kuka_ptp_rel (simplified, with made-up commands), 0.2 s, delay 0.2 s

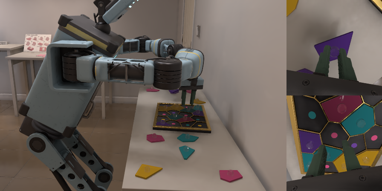R joints 118 18 -89 90 -86 84 146, 513 -19 80, -3 13 -99, -97 -25 0, 31. L joints 118 55 -90 113 -90 90 -13, 470 265 75, 0 0 -100, -94 -33 0, 16. Torso joints 392. Base. Camera 334 -1221 472, -2 96 -29, 100 3 2

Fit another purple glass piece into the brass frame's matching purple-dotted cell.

R: PTP_REL {A1 0.21, A2 5.53, A3 -0.45, A4 7.15, A5 -0.38, A6 0.54, A7 -0.32}
L: PTP_REL {A1 0.48, A2 -2.46, A3 -0.90, A4 1.23, A5 0.14, A6 -0.55, A7 18.47}
L: GRIP(0.0)
SET_torso({t1 1.0})
